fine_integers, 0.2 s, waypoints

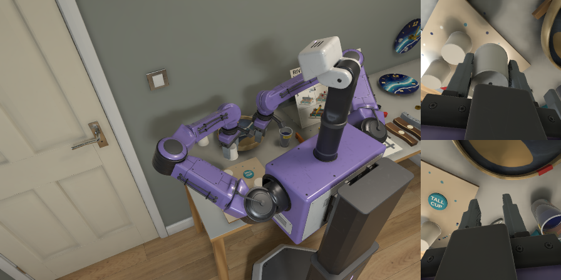R 431 -76 937, 11 6 -99, 43 -90 -1, 36. L 424 89 950, 1 0 -100, 37 -93 0, 51. Base. Camera -301 558 1842, 65 -34 -69, -54 -84 -10
43074,-7562,93695,-30221,-6769,-1938,3603,42417,8888,95029,30831,5912,112,5118,0,0,0

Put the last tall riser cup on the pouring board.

47204,-11224,93681,-30964,-4024,-1413,3603,37464,5704,94077,30463,7516,-16,4937,-1,0,0
